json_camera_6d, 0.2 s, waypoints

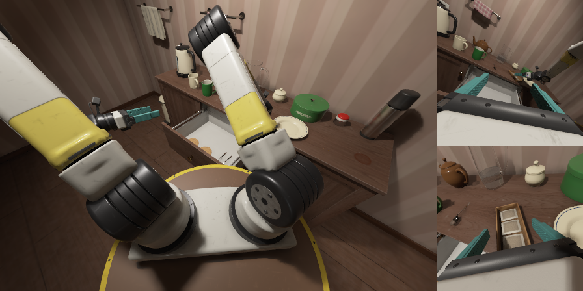R 229 -203 909, 17 -16 97, 98 16 -14, 110. L -291 -149 656, 78 -36 52, 62 32 -71, 110. Camera 1400, 0 -67 -75
{"right": {"position": [0.229, -0.203, 0.909], "rotation": [0.132, -0.974, -0.182, 0.977, 0.159, -0.145], "gripper": 0.110}, "left": {"position": [-0.291, -0.149, 0.656], "rotation": [-0.090, -0.874, -0.478, 0.624, 0.324, -0.711], "gripper": 0.110}}

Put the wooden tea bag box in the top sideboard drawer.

{"right": {"position": [0.234, -0.207, 0.940], "rotation": [0.131, -0.974, -0.184, 0.977, 0.159, -0.145], "gripper": 0.110}, "left": {"position": [-0.291, -0.149, 0.656], "rotation": [-0.089, -0.873, -0.479, 0.624, 0.326, -0.710], "gripper": 0.110}}
